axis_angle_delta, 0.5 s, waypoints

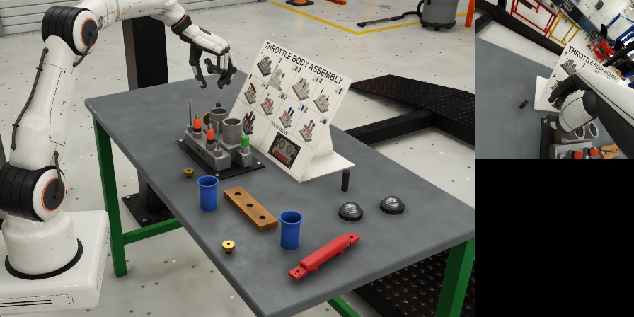R 483 572 158, 3 -2 -100, 100 0 3, 32, tips 21 40 177, 34 93 178, 9 93 178, -14 57 94, -30 56 85. Base. Camera 401 -1045 764, 9 87 -48, 99 -10 0

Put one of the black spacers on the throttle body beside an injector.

position: 2.3 6.5 -6.6; rotation: 0.04 -0.01 1.00 14.2; gripper: 3.2; thumb: 0.0 0.0 0.0; index: 0.0 0.1 0.0; middle: 0.0 0.0 0.1; ring: 0.0 0.0 0.0; little: 0.0 0.0 0.0
base: 0.0 0.0 0.0
